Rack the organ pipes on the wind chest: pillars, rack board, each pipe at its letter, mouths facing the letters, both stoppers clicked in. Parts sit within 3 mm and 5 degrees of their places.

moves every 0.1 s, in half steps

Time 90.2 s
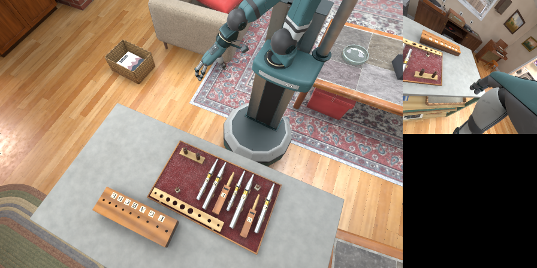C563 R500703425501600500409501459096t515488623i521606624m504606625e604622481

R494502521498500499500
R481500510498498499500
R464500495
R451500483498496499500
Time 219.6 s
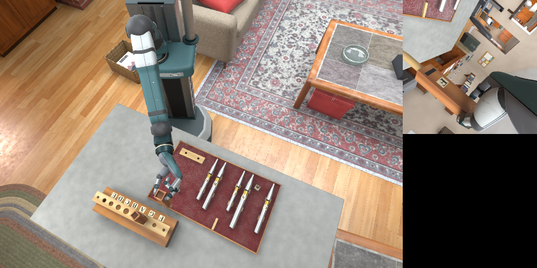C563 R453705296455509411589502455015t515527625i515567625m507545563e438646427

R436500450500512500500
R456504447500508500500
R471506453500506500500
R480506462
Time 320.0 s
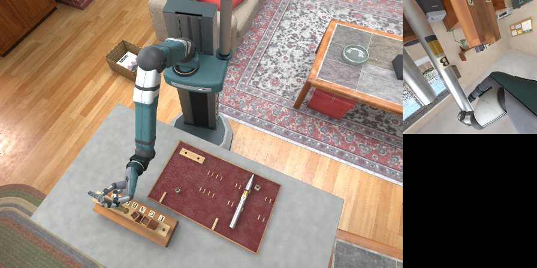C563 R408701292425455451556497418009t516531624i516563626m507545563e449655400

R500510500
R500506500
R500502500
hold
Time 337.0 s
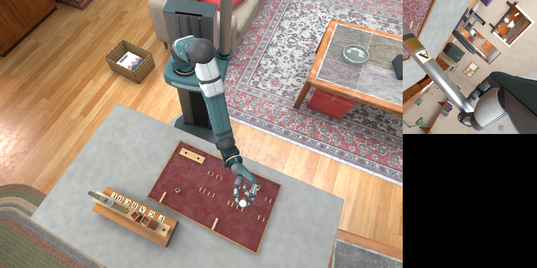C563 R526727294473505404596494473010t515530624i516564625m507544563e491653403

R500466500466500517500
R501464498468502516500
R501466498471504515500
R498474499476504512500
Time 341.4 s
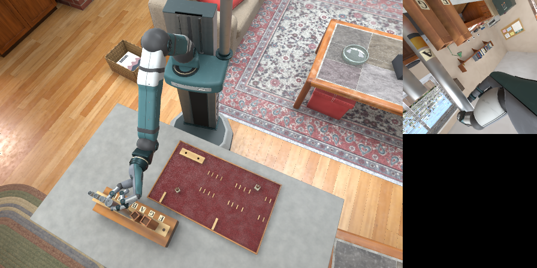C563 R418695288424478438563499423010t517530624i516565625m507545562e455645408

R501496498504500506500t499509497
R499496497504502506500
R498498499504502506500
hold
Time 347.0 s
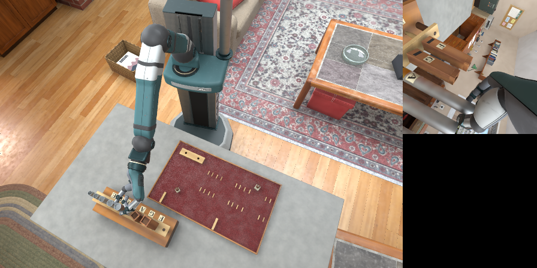C563 R417713288426536443560495420016t515526624i516568625m506544574e455642411

R500490496527514457500
R500492496529516458500
R500492494528518459500
R500494494527518463500
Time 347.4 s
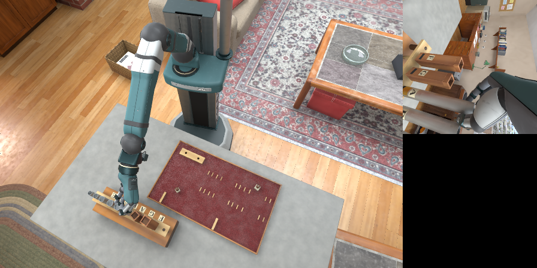C563 R417712287435564458550494414016t515526624i516568625m506544574e454642411

R500496496523518468500
R499496497518516475500
R499496497513512482500
R499496497509508488500
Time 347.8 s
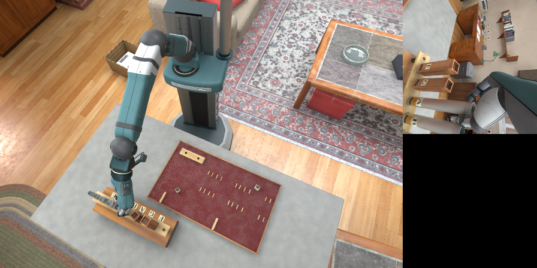C563 R418712287447582477538498408016t515526624i516568625m506544574e453646407

hold
R500500500
hold
hold
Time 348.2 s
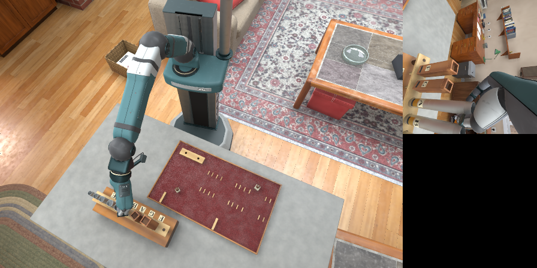C563 R418712287450584480536500407016t515525624i516568625m506544574e453647407

hold
Rt500504500i500496500
hold
Ri500496500
Rt500501500
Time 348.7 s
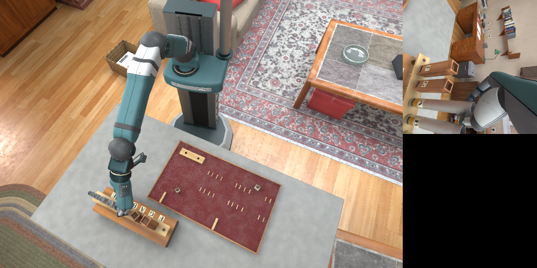C563 R418712287450584480536500407011t515528624i516565625m506544574e453647407

Rt500502499i500496499m500500499
Rt500507498i500493498m500500497
Ri501493498
Rm500500497
Rt500507499m500500497
Rm500500497
Rm500500497
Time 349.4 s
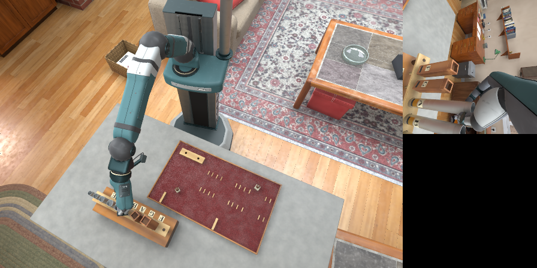C563 R418712287450584480536500407010t515529624i516564625m506544570e453647407

R500500500499498502500m500500497
R499500502497494507500
R501502503494488515500m500500497
R503502503492484521500
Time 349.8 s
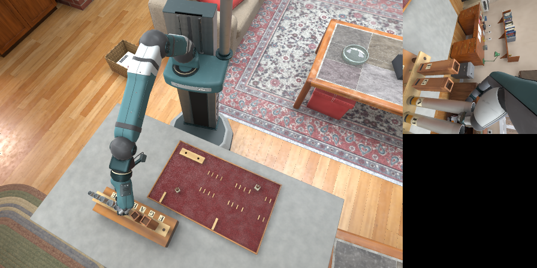C563 R417712287446581476540500408010t515529624i516564625m506544566e453645408

R503504503489482524500t501507498m500500497
R502504505486482527500
R502504505485484528500
R503504503484486524500m500501499
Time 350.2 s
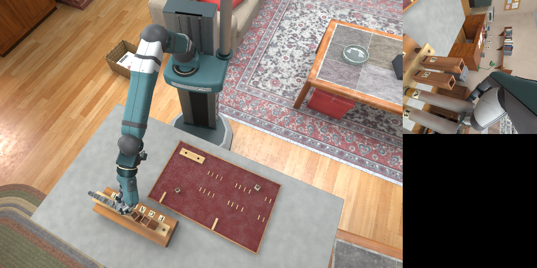C563 R418712287436566462551500414010t516529624i516565625m506544563e454643411

R501504503488490519500
R499504502490494515500
R499502502495496509500
R500500500499498504500
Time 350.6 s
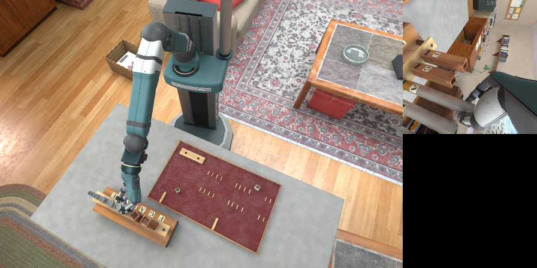C563 R418712288431556453556500417010t516529624i516565625m506545563e455642412

R500500500
hold
hold
R500500500501502496500
R498498499505504493500
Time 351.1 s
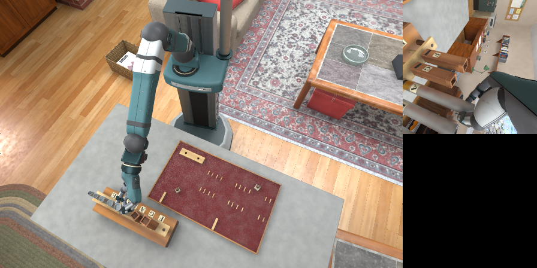C563 R418713288431555453556500417010t516529624i516565625m506545563e455642412

R498498499506504489500
R498498499509506486500
R499498497510508485500
R499498497508508484500
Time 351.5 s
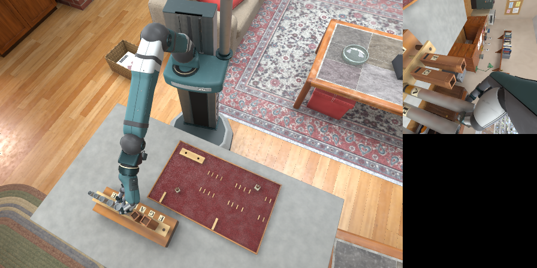C563 R418712287435565460552500415010t516529624i516565625m506545563e454642411

R499498497508508486500
R498498499506506489500
hold
hold
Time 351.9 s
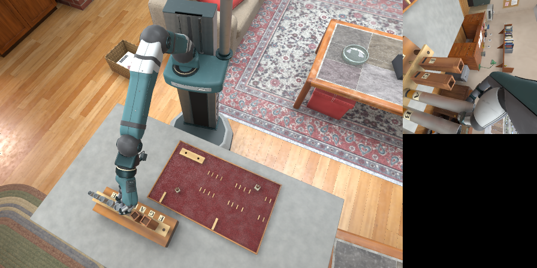C563 R418712287438571466548500412010t516529624i516565625m506545563e454643410

R500500500501500498500t500506499
Rt500503499i500497499
R500500500500500500500t500499500i500501500
Rt500498500i500502500
hold
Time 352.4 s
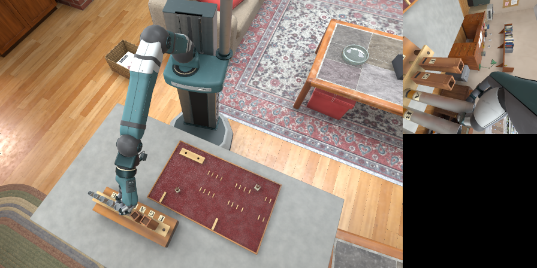C563 R418712287439571466548500412013t515528624i516566625m506545563e454643410

hold
hold
R511486506500498500500
R525474514501498498500m500500501
R538476523501500492500m500499503
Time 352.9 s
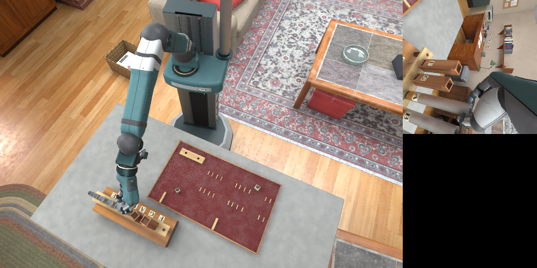C563 R420710289439572466549500413014t515527624i516567625m506545563e455641412

R544494530501506485500t500499500m500499505
R543532533502516473500i500501500m500499507
R542566535502524460500m500498504
R542586537504530455500m500498504
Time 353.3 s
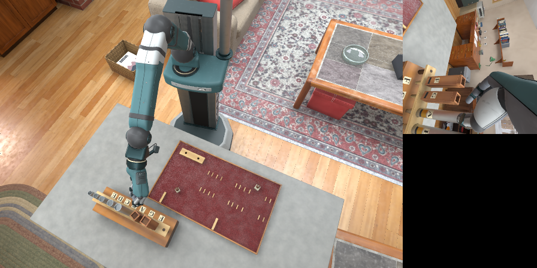C563 R430716296451582472539492408014t515526624i516568625m506543569e458638416

R541588539504532455500m500499503
R541588539504532456500
R543588540506534457500
R543590538506534457500m500501501
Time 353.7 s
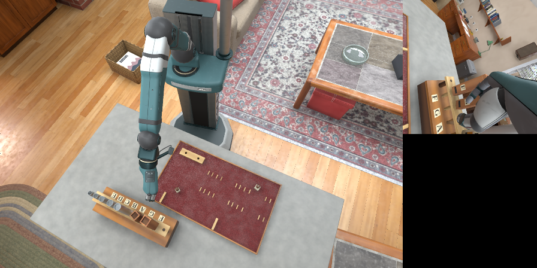C563 R438733304472594482516486402014t515526624i516568625m506542572e458640414

R543590538505536459500m500501501
R541590539507536460500m500501501
R541588539506536462500i499500500m500501501
R538582536506534466500m500501501
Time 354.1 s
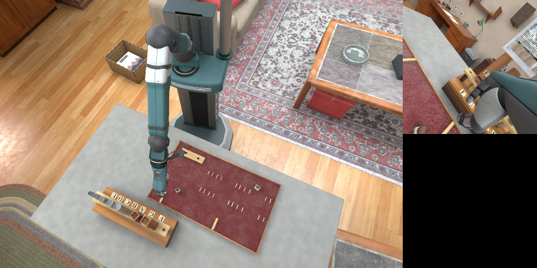C563 R449755313501600491482491402014t515526624i516568625m506543573e459643409

R533570532507530471500
R525554524504522478500
R517538517503516486500
R510520508503508493500
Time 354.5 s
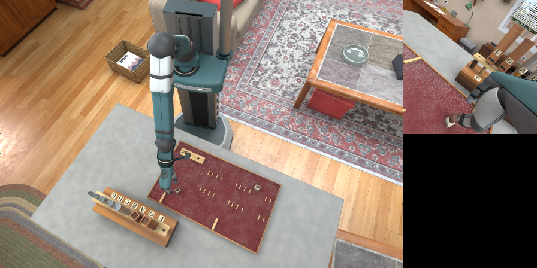C563 R455766318516598493466499406014t515526624i515568625m506543574e460647405

hold
hold
hold
R501510503497504497500t500502500i500498500
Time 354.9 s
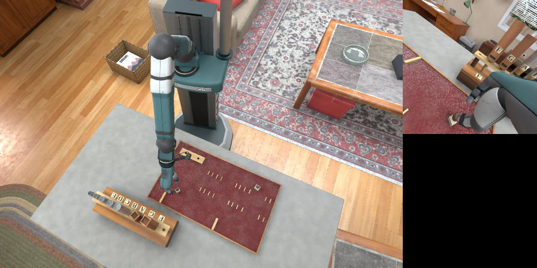C563 R456768319518598493463500407014t515526624i515568625m506543574e460647405

R501522503496508494500t500506499i501494499m500500498
R501528503498508493500t500501500i500498500m500500501
R501528503498508495500t500504499i501495499m500500499
R502528501t500497501i500502501m500500501
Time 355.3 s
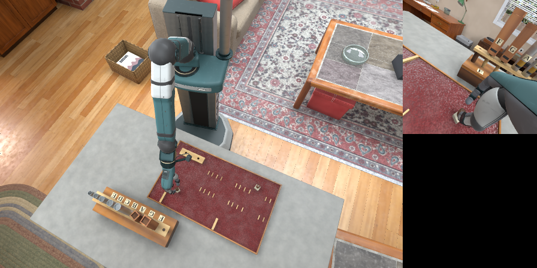C563 R456773319522597490458500409009t515530624i516565625m506543573e460650402

R500526500499502497500m500500501
R498524499
R497524501t500499500
R500514500
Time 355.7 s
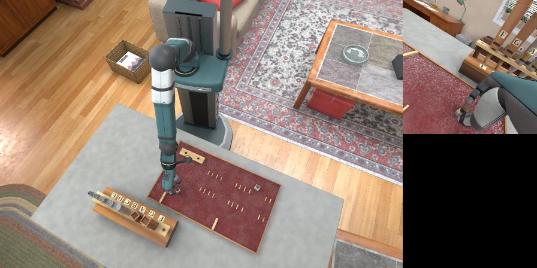C563 R456779319522597490457500410013t515527624i516566626m506543574e459653399

R500504500500500500500
hold
hold
Rt500505500i500494500
hold
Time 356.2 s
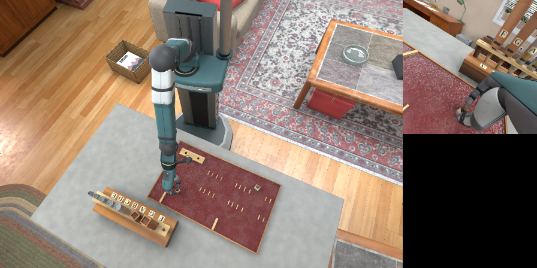C563 R456779319522597489457500410011t515528624i516565626m506543574e459654399

Ri500493499
Rt500504500i501493500
Rt500501500i501496500
Rt500503499i500497499m500500499
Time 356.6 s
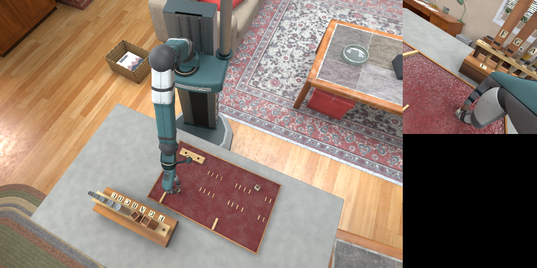C563 R456779319522597489457500410005t515531625i516559626m506543574e459654399

Rm500500497
Rt500506499i500495499
Ri501495499m500500497
hold
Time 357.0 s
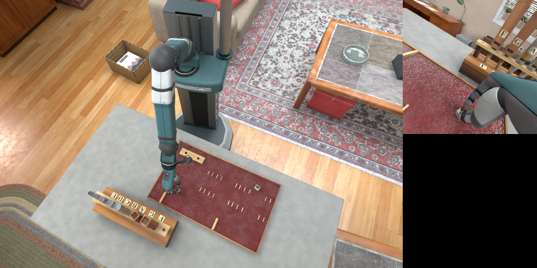C563 R456779319522597489457500410004t515532625i516559626m507543571e459654399

hold
R500502500501496503500
R501502498503490508500
R503502499504484512500
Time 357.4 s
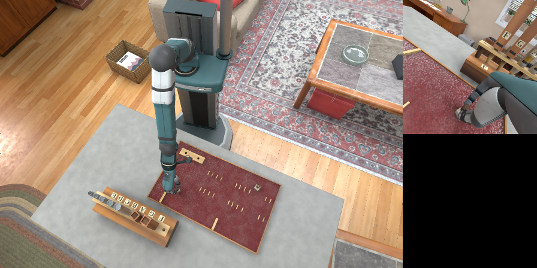C563 R456779319519598492462500408004t515532625i516559626m507543571e459654399

R503502499505480515500
R503500499506476517500
R504500500506474519500m500500499
R505500498504474517500
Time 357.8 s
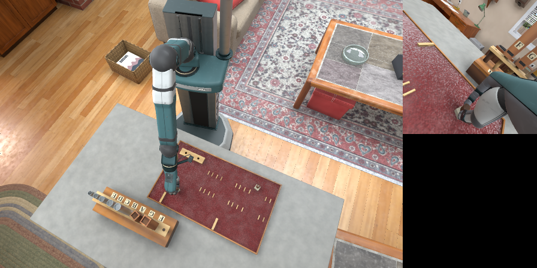C563 R456779319508600498479500402004t515532625i516559626m507544570e460654399

R503502499503478514500
R503502499502484511500
R502500501502488507500
R500500500500494504500
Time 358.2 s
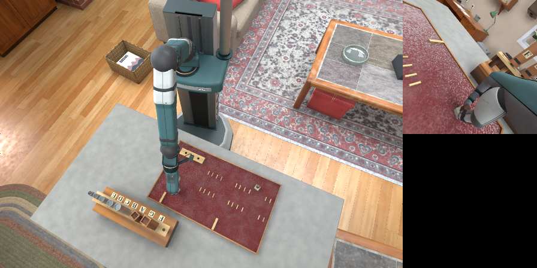C563 R457779319500600500490500401004t515532625i516559626m507544570e461654398

hold
hold
R500486500t501507498i501494498m500500499
R500468500t501508498i501493498m500500498
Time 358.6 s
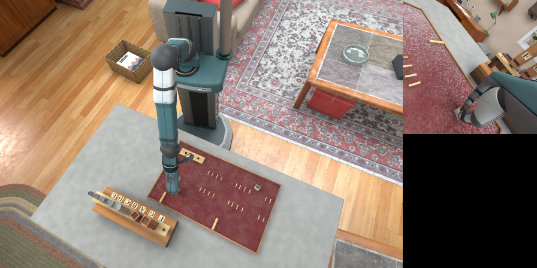C563 R456778319500600500490500401004t515532625i516559626m507544570e461653399

R499450497m500500497
R494438493
R484422485500502500500m500501498
R476410478502504501500
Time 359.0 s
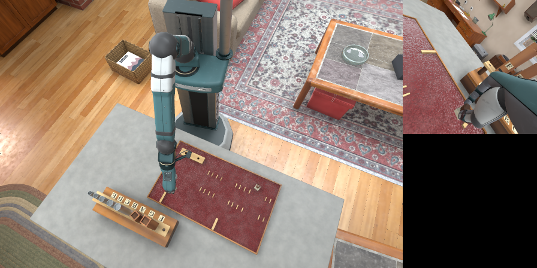C563 R454762317500600500489500401004t515533625i516559626m507544566e461647405

R468404471502504501500
R464402465502504501500
R462404464502506501500
R460404464
